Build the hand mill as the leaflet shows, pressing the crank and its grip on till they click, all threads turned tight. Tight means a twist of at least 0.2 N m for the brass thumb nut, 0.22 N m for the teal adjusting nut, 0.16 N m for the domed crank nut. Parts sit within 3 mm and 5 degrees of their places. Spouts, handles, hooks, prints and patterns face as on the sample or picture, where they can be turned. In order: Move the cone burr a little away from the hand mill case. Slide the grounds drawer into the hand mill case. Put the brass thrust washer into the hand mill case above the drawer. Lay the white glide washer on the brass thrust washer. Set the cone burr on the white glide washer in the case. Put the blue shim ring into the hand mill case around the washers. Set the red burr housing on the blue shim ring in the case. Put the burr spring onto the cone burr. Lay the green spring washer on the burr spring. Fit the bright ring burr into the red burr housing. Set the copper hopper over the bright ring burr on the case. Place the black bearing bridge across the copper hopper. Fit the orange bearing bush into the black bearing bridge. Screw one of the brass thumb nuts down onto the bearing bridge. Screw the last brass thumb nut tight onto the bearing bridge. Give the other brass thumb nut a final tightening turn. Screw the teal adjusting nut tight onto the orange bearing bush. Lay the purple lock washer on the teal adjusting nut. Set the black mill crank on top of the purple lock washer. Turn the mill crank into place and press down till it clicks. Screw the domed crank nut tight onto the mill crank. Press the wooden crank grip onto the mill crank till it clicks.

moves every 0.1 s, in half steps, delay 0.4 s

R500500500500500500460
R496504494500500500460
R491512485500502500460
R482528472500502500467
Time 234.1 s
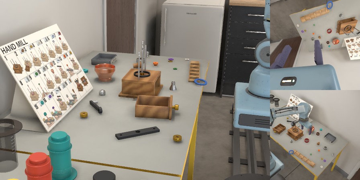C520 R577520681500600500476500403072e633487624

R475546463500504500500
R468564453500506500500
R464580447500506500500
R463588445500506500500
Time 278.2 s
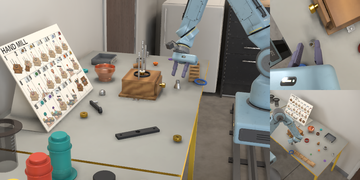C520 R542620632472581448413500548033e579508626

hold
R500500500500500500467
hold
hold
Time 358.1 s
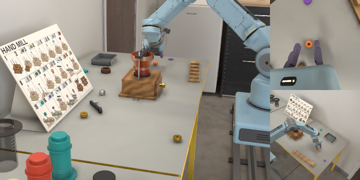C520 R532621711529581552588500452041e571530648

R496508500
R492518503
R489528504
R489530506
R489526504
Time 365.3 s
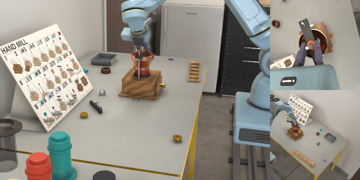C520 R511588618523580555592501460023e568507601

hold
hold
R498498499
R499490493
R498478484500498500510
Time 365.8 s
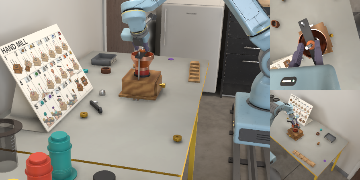C520 R511588618524580554591500460034e568508601

R494462473499498502500
R483454464497498501500
R463470445492490503500
R444496428484482506500
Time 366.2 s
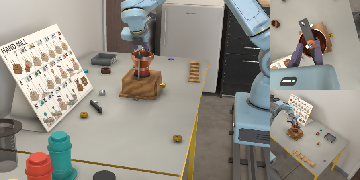C520 R511587617524580554592499460034e569507601

R434522416479476508500
R432540416477474507500e458536497
R429552414476472505500e450544500
R430556417474472504500
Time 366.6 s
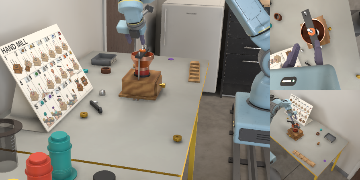C520 R505580607520583552594500465044e569506597

R434560416474474504500
R436564417474474504500
R435568419473472501500
R438570423473472501500
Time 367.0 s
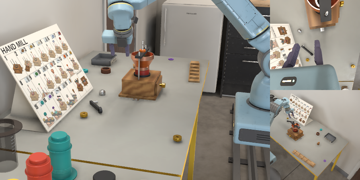C520 R491588589507592540599499484044e560513595

R441574426474474500500
R446576428475474498500
R454572441479476497500
R465564454481480498500
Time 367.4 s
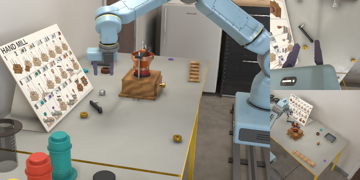C520 R477601571500598522600499504044e549526593

R478548471486486498500
R488532484492492499500
R495514491
hold
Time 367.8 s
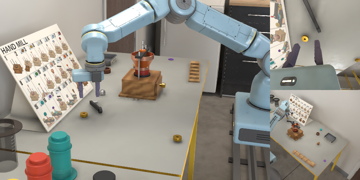C520 R466616557499600506597499523044e538543590

hold
hold
hold
R496510500
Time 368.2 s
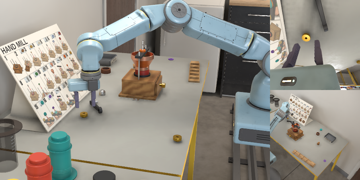C520 R464622554500600500596500528044e535550588

R489522500
R486532498
R486534496
R488530497
R492520499
R498510499
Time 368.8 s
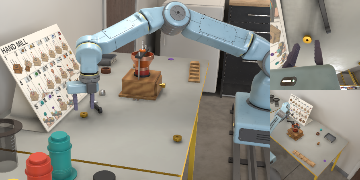C520 R462625554500600500596500528044e534552588

hold
hold
R500500500500498500460
R500500500500498500460
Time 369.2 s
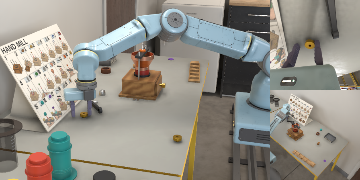C520 R460631553500600500596500528044e532558586

R500500500500500500460
R500500500500500500468
hold
hold
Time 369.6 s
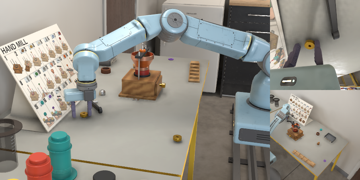C520 R460631553500600500596500528038e532558586

R500498500
R500486500e501498507
R501470503
R507452510500494500500
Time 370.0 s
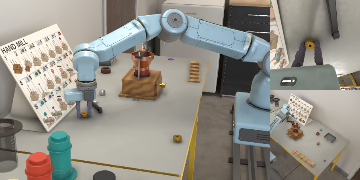C520 R460631553500600500596500528025e532558586

R514438517500488500500
R526426531498482499500
R536416542498478499500
R545416552500476500500
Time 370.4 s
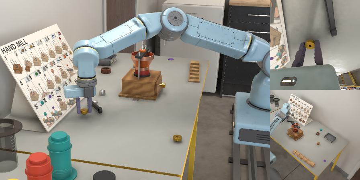C520 R461627554500600500596500529025e532557587

R549422557500474500500
R553430563501474498500
R558434567499476497500
R561440570498476499500
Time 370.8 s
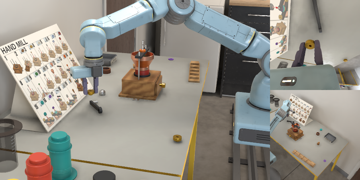C520 R467610561500600500591500543025e538544594

R562442573500476500500e568442560
R564448574501476498500
R565454576499476497500
R567460577498476499500
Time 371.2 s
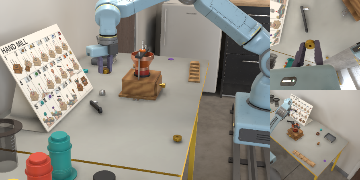C520 R479595575500600500581500559025e549527606

R566466575500476500500
R558476567500478500500
R548486556498482499500
R534496541498488499500
